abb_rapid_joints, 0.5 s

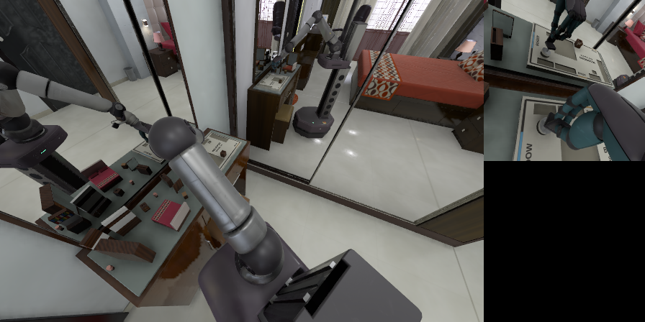R joints -12 49 -30 87 79 28 -66, 678 -32 113, 1 10 -99, 100 1 1, 3, tips 15 37 124, 24 55 126, 6 55 125, -10 43 56, -22 42 51. Torso joints 669. Base. Head -38 48. Camera 5 106 775, 53 -41 -75, -61 -79 0
MoveAbsJ [-12.3,49.1,-30.1,87.4,78.8,28.2,-66.2], vmax, fine, tool0;
g_MoveTo 3.2;
Set_thumb [15.1,36.7,123.8];
Set_index [23.6,54.8,125.9];
Set_middle [5.7,55.1,125.2];
Set_ring [-10.0,43.3,56.1];
Set_little [-21.9,41.7,50.6];
Set_torso [669.2];
Set_base [0.0,0.0,0.0];
Set_head [-37.6,48.3];

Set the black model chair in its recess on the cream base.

MoveAbsJ [-9.9,49.2,-27.1,88.3,83.4,27.1,-73.0], vmax, fine, tool0;
g_MoveTo 0.0;
Set_thumb [15.1,48.7,119.8];
Set_index [22.3,47.5,123.4];
Set_middle [5.4,49.1,122.3];
Set_ring [-10.1,43.5,56.0];
Set_little [-21.2,41.0,51.2];
Set_base [-0.2,-0.2,0.0];
Set_head [-37.5,48.3];
